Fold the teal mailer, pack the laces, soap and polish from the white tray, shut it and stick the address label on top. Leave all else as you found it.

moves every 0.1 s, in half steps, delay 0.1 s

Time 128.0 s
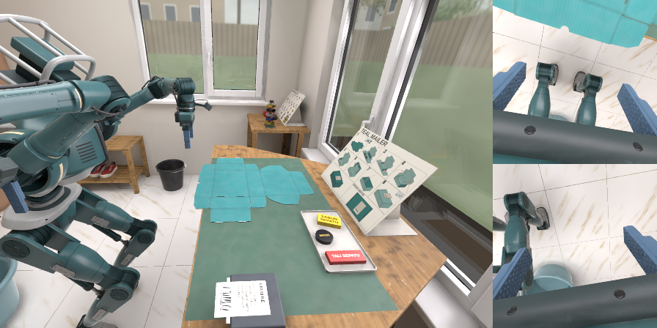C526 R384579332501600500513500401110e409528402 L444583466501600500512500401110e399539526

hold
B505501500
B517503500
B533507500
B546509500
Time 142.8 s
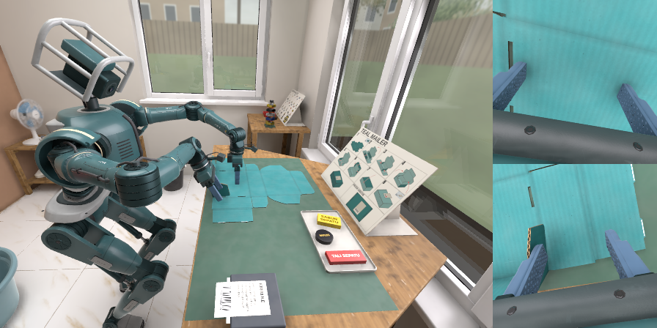C526 R479621435547588503507499400070e445566360 L493636488501600500507500400109e436567535

R476500545e519488540
R469506543
R466514537
R467522529
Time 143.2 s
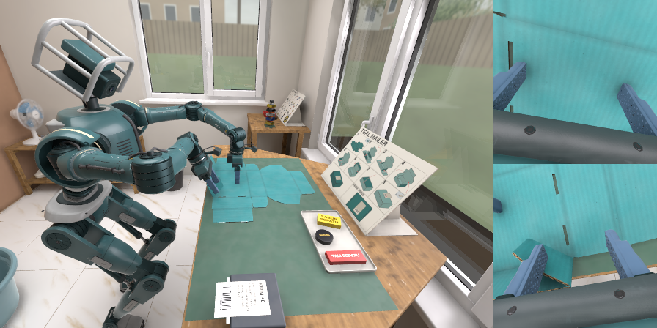C526 R473621444547588503507500400070e449564369 L493636488501600500507500400109e436567535

R472522519
R479518513
R490512506
hold
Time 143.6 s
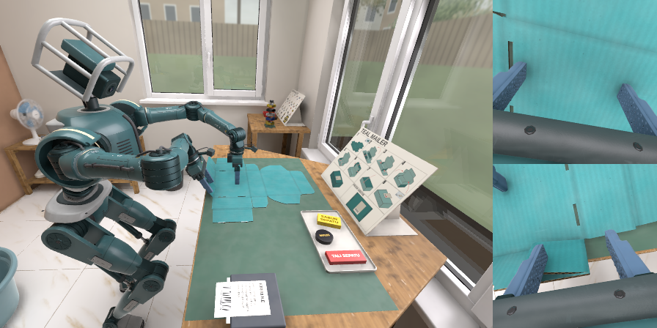C526 R467625448547588503507500400070e450566372 L493636488501600500507500400109e436567535

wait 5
R501502502
hold
R507500499
R525490486
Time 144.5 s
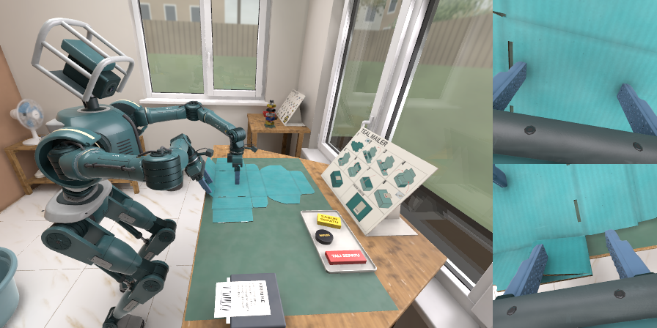C526 R467625448547588503507500400070e450566372 L493636488501600500507500400109e436567535

R544478472
R554482455
R552492447
R539502442
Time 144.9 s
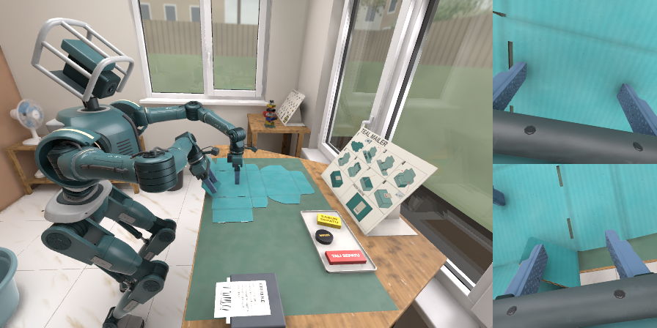C526 R476621441547588504507500400070e446564363 L493636488501600500507500400109e436567535

R532514445500500506500
R552530465498496525500
R578528492500492545500
R586526507501490552500
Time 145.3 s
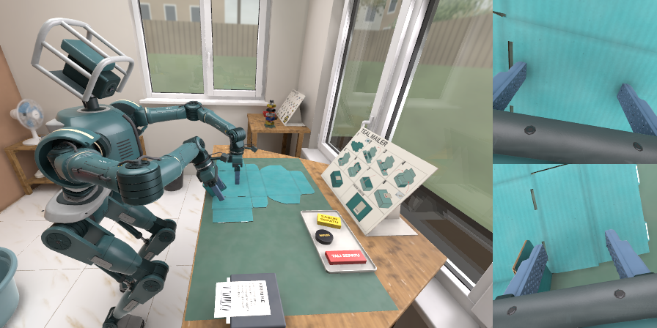C526 R485624432537593504509501400070e445567360 L493636488501600500507500400109e436567535

R581522511502492548500
R577520509502494538500
R581518511501494526500
R583518510500496516500
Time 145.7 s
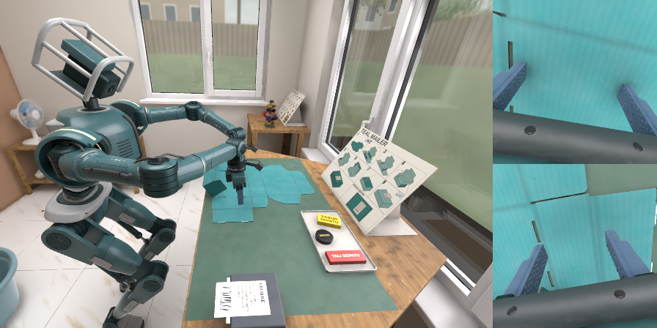C526 R502627434505600507514506401070e451571376 L493636488501600500507500400109e436567535

R579516511499498508500
R569514512
R543508507
hold
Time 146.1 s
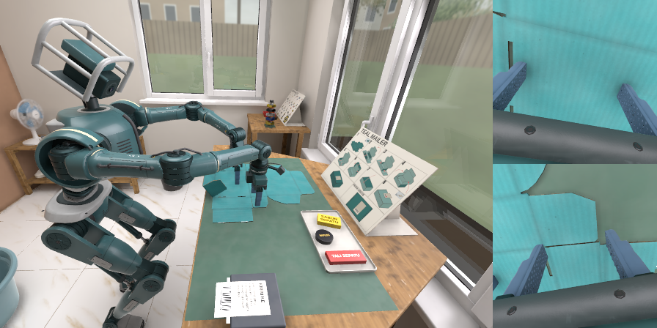C526 R516630437498600507515508401070e454573393 L493636488501600500507500400109e436567535

hold
R504504499
hold
R504506499
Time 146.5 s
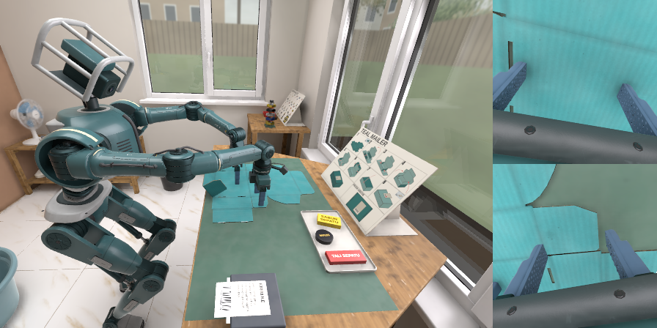C526 R517630437499600507515507401070e454573393 L493636488501600500507500400109e436567535

R504516499
R504528499
R504530502
R504524502
